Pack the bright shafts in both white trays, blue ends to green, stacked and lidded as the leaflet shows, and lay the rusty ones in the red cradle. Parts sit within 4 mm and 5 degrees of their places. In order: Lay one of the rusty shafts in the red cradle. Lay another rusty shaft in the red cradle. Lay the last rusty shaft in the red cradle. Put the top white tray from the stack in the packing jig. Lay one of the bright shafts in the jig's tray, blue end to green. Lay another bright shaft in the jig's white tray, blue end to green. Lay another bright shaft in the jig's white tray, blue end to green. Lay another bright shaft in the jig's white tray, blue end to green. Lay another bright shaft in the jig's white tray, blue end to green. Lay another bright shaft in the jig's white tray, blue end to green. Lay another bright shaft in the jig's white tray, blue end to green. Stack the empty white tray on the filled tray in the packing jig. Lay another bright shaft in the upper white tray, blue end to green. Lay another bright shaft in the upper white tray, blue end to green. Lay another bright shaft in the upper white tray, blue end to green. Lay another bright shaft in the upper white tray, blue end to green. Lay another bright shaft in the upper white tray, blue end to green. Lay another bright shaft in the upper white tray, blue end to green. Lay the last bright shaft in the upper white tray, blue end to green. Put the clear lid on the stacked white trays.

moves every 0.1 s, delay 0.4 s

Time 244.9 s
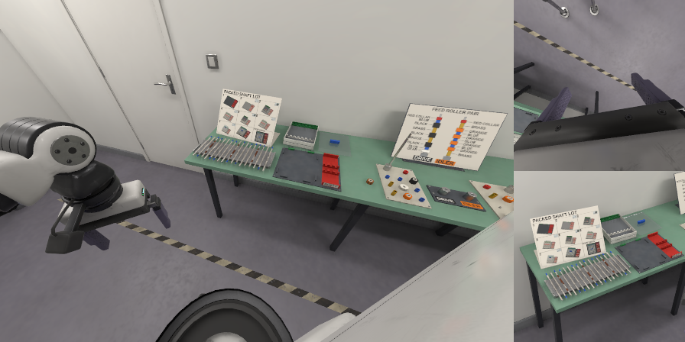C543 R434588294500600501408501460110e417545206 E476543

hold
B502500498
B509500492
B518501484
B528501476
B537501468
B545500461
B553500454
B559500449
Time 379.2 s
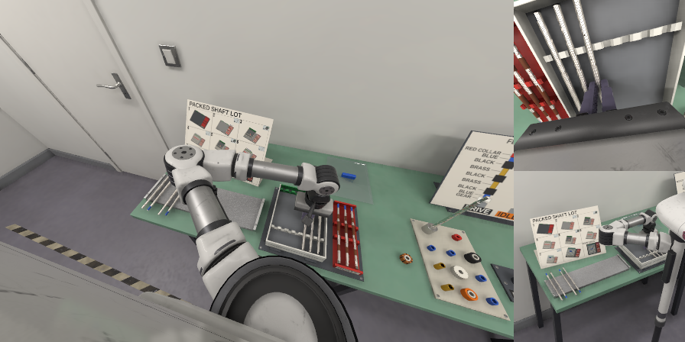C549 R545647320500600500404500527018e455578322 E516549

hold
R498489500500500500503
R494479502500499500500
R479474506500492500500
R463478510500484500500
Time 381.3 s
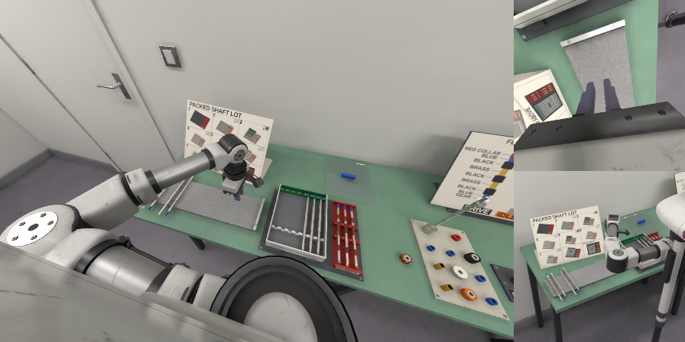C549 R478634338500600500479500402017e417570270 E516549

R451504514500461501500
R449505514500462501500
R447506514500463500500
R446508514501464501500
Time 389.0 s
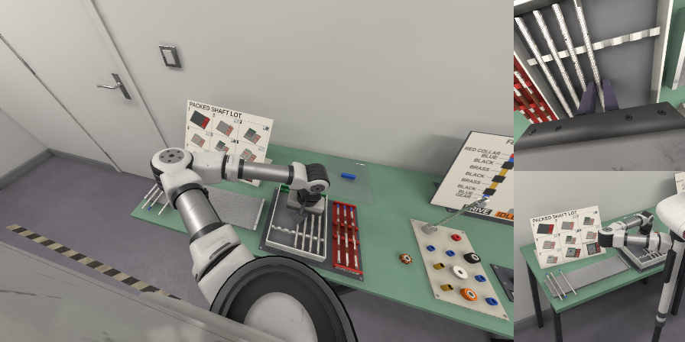C549 R539648322500600500404500528018e449577318 E516549

R498489500500500500503
R494478501500498500500
R479474505500492500500e478489482
R463478510500484500500
R450484513500476500500
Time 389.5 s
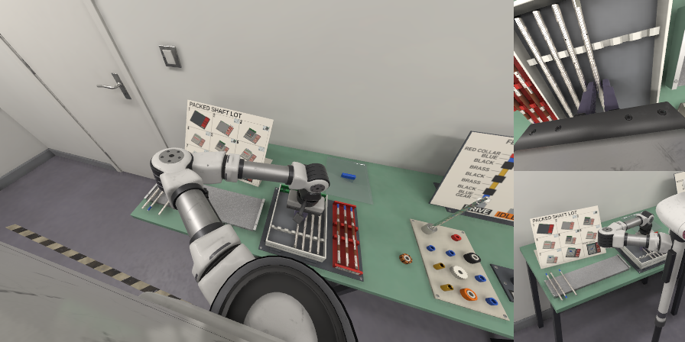C549 R539646322500600500404500528014e449576317 E516549

R446488514500470500500
R445493513500466500500
R446495514500463501500
R448497514500461501500
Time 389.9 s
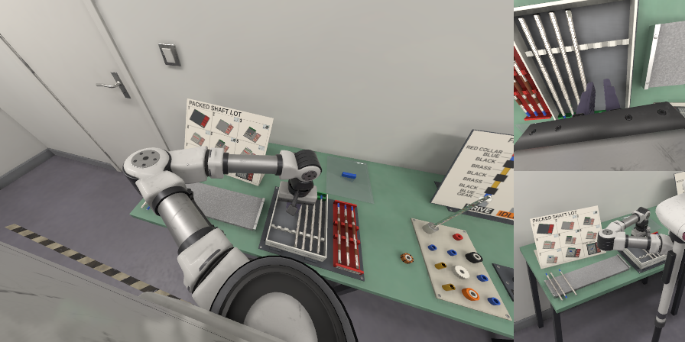C549 R525636325500600500400500508017e437570306 E516549

R450498514500461500500e479500461
R451499512500461500500e483503464
R452499512500461500500
R454501512500461501500
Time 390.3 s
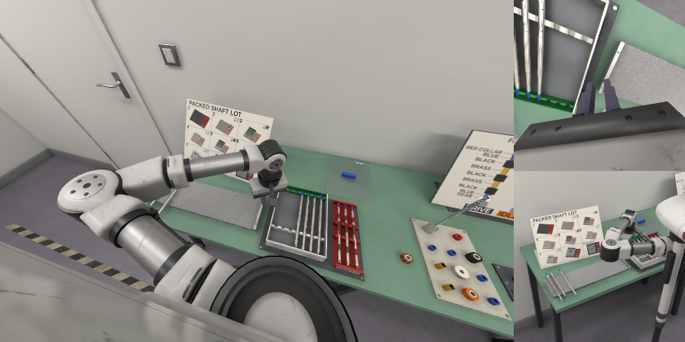C549 R503633331500600500410500457017e424567287 E516549

R455500512500461501500
R455501512500461501500
R455501512500461501500
R455501512500461500500
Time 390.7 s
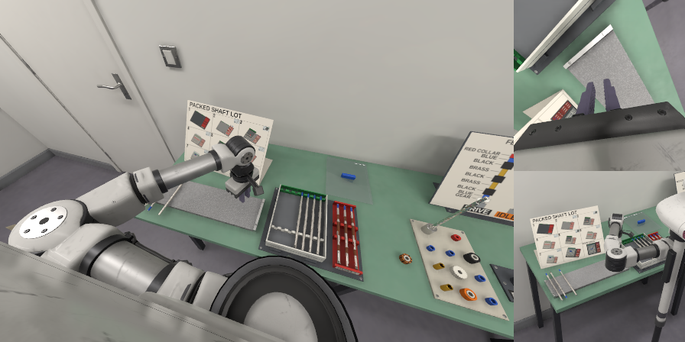C549 R483634336501600500446500416017e418570274 E516549

R455502512501461500500
R454502512501461501500
R453503512500461501500
R450504513500461501500
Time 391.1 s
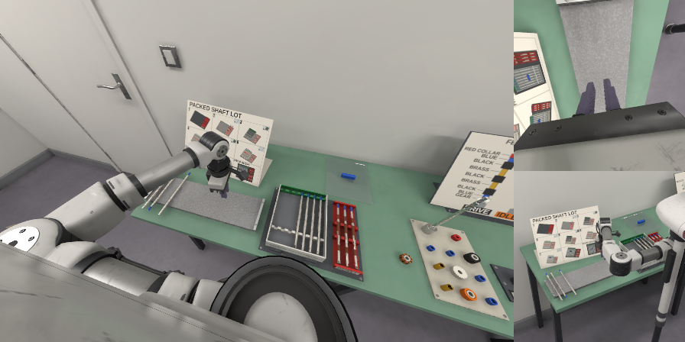C549 R465635341500600499500499400017e416569265 E516549

R449505513500462500500
R447506514501463501500e499508498
R446508514501464501500e500509503
R447510514500468501500
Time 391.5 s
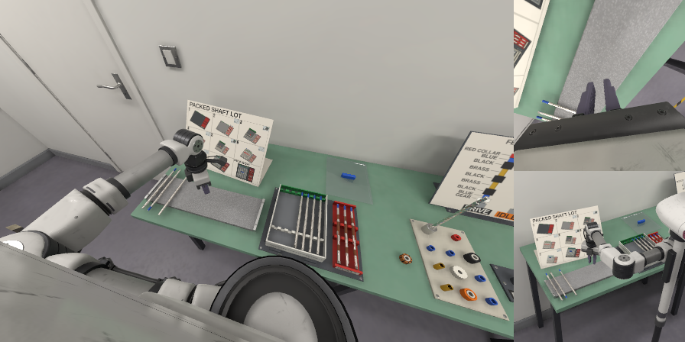C549 R445636346500600499553499415017e415569261 E516549

R451512513500473501500
R463514510501481501500
R475515506501487501500
R488509504
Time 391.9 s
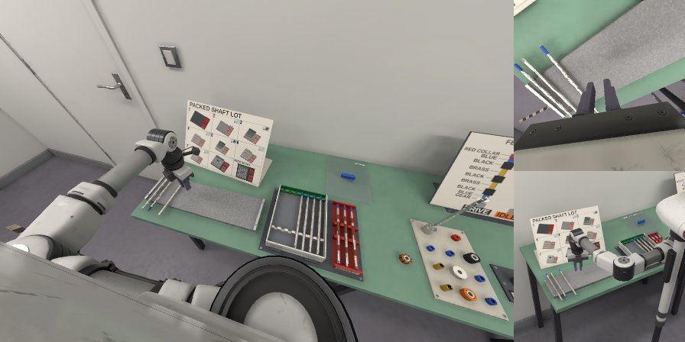C549 R423639352500600499588499452017e415572262 E516549

hold
R500500501500500500500
R501500500
R501502500
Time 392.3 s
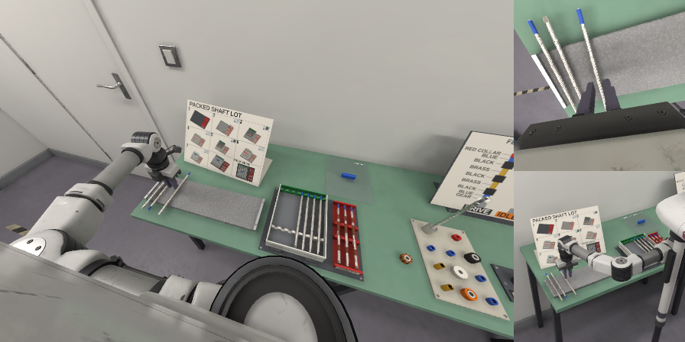C549 R411644355500600500596500472017e416574265 E516549

R500508500
R500515500
R500519500
R500519500
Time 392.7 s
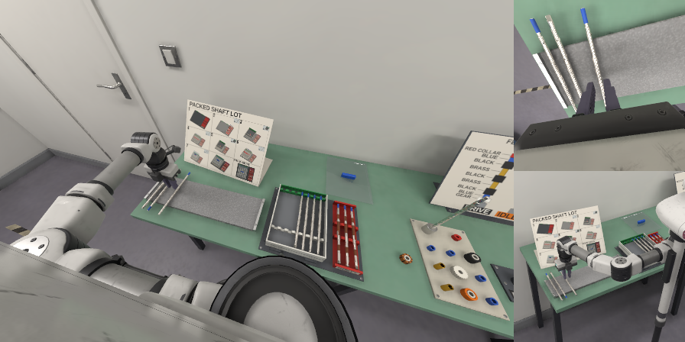C549 R411644355500600500596500472017e416575265 E516549

R500515500
R500510499
hold
R500501500
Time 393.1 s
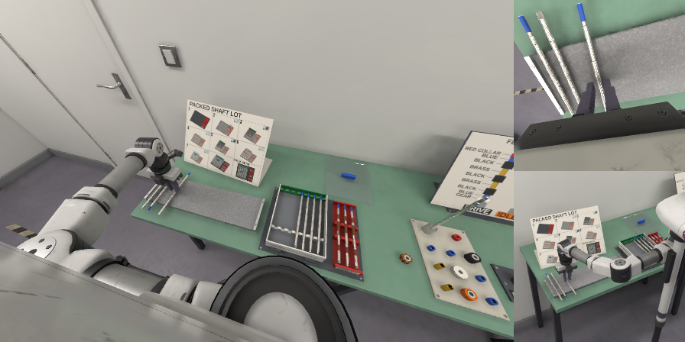C549 R411651355500600500596500472017e416578266 E516549

R500501500500500500483
hold
hold
hold
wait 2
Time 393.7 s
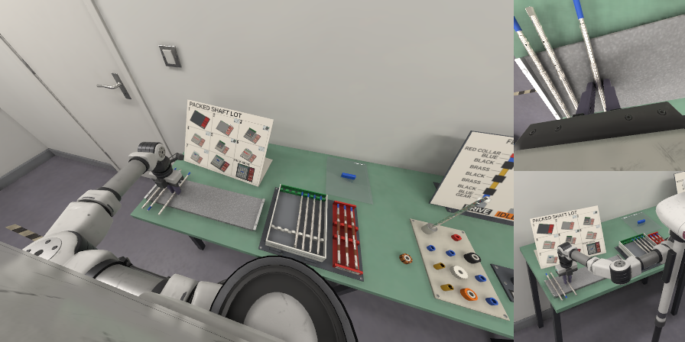C549 R411654355500600500596500472017e416579266 E516549

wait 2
R501490500
R505480499
R519473495
R535475491
R546479489
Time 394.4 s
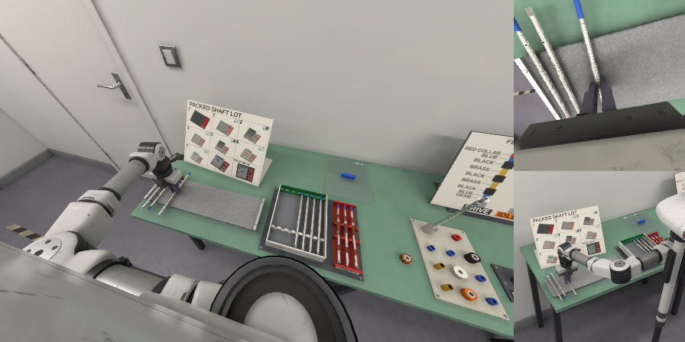C549 R411654355500600500596500472009e416579266 E516549

R550484487
R552488486e499495494
R553489487
R553491487
